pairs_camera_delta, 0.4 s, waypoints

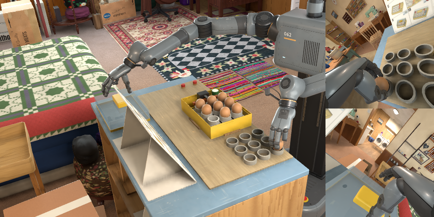R -214 -77 1733, -8 89 45, -92 12 -38, 96, tips 17 -13 122, 29 106 123, 6 107 125, -13 40 67. L 438 126 1409, 10 86 51, 48 -49 73, 36, tips 17 -19 124, 26 -71 124, 6 -73 125, -13 -41 58. Base. Camera 1704, -9 -85 -51

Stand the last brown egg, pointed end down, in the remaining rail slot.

R: position x=+0 y=+0 z=+0 thumb thumb_x=+0 thumb_y=+0 thumb_z=+0 index index_x=+0 index_y=+0 index_z=+0 middle middle_x=+0 middle_y=+0 middle_z=+0 ring ring_x=+0 ring_y=+0 ring_z=+0 | L: position x=-48 y=-56 z=+4 grip=-15 thumb thumb_x=+1 thumb_y=-10 thumb_z=-2 index index_x=+0 index_y=+4 index_z=-1 middle middle_x=+0 middle_y=+6 middle_z=-2 ring ring_x=+0 ring_y=-1 ring_z=-1 | base forward=+0 left=+0 turn_left=+0.0
